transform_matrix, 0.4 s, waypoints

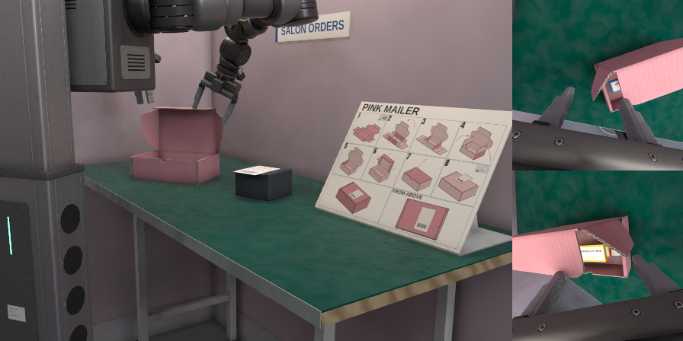R 533 -133 214, 3 42 -91, 4 -91 -42, 98. L 572 125 246, 6 -15 -99, -54 -84 9, 67. Base. Camera -985 -819 338, 93 33 -18, 33 -94 0
right matrix: 0.999 0.038 0.025 0.533 0.023 -0.905 0.424 -0.133 0.039 -0.423 -0.905 0.214; gripper: 0.098
left matrix: 0.840 -0.539 0.059 0.572 -0.527 -0.837 -0.146 0.125 0.128 0.091 -0.988 0.246; gripper: 0.067
base: 0.000 0.000 0.000

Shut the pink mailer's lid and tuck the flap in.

right matrix: 0.961 0.264 0.086 0.549 0.205 -0.882 0.424 -0.131 0.188 -0.390 -0.901 0.216
left matrix: 0.982 0.135 -0.133 0.612 0.109 -0.976 -0.187 0.101 -0.155 0.169 -0.973 0.246; gripper: 0.090
base: 0.000 0.000 0.001
